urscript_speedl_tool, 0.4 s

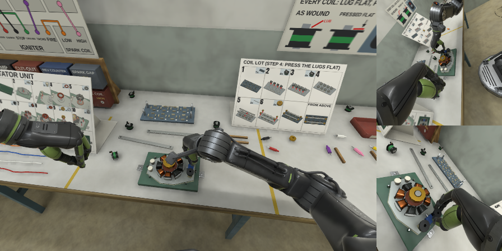R 10 513 334, -1 100 0, -35 0 94, 18, tips 16 28 124, 23 59 125, 6 62 125, -9 40 59, -21 39 54. L -278 372 232, 0 100 -1, -90 0 -45, 0, tips 16 -46 123, 24 -50 126, 6 -47 124, -10 -42 58, -22 -41 53. Base. Head -6 46. Camera 1378, 0 72 70, 100 0 0

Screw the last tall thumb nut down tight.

speedl(in_tool([0.001, 0.001, -0.003, 0.01, 0.00, 0.37]), a=5) # right
rq_move(197) # right
set_thumb([-0.002, -0.040, 0.009]) # right
set_index([0.004, 0.026, 0.006]) # right
set_middle([0.001, 0.030, 0.010]) # right
set_ring([0.000, -0.001, 0.003]) # right
set_little([-0.001, 0.000, 0.002]) # right
speedl(in_tool([-0.001, 0.001, 0.000, 0.00, 0.00, 0.00]), a=5) # left
rq_move(255) # left
set_thumb([0.000, 0.000, 0.000]) # left
set_index([0.000, 0.000, 0.000]) # left
set_middle([0.000, 0.000, 0.000]) # left
set_ring([0.000, 0.000, 0.000]) # left
set_little([0.000, 0.000, 0.000]) # left
set_base([0.000, 0.000, 0.000])
set_head([0.00, 0.00])
